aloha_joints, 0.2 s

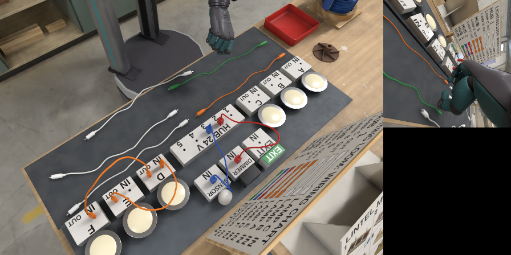R joints 33 80 19 -31 -44 8, 518 -389 115, -23 -38 -90, 84 -55 2, 8, tips 17 28 104, 18 67 106, 6 36 87, -8 31 78, -18 32 70. Torso joints 685. Base. Camera 752 -1006 769, -22 44 -87, 88 47 1
[0.568, 1.402, 0.019, -0.543, -0.768, 0.135, 0.09, 0.017, 0.028, 0.104, 0.018, 0.067, 0.106, 0.006, 0.036, 0.087, -0.008, 0.031, 0.078, -0.018, 0.032, 0.070, 0.685, 0.000, 0.000, 0.000]

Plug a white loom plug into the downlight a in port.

[0.658, 1.419, 0.020, -0.279, -0.746, -0.021, 0.09, 0.017, 0.028, 0.104, 0.018, 0.067, 0.105, 0.006, 0.036, 0.088, -0.008, 0.031, 0.078, -0.018, 0.033, 0.071, 0.685, 0.000, 0.000, 0.000]
